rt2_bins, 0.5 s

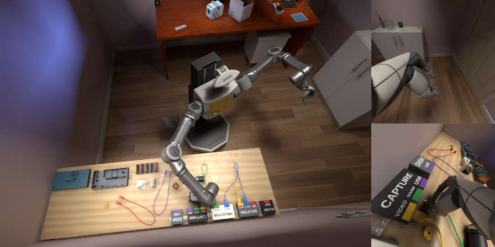R 597 -533 22, 19 -1 -98, -51 -85 -9, 0, tips 18 41 122, 21 62 124, 7 49 68, -11 46 61. L 470 541 242, 55 -15 -82, -26 -97 0, 16, tips 15 -28 134, 16 -74 136, 7 -47 80, -11 -43 71. Base. Camera 624 -586 1335, -40 21 -89, 52 85 -3

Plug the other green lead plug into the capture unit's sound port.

0 133 125 128 128 128 128 255 128 128 128 128 128 128 128 128 128 128 128 128 128 128 128 128 128 128 216 128 128 128 128 128 128 128 128 128 128 128 128 128 128 128
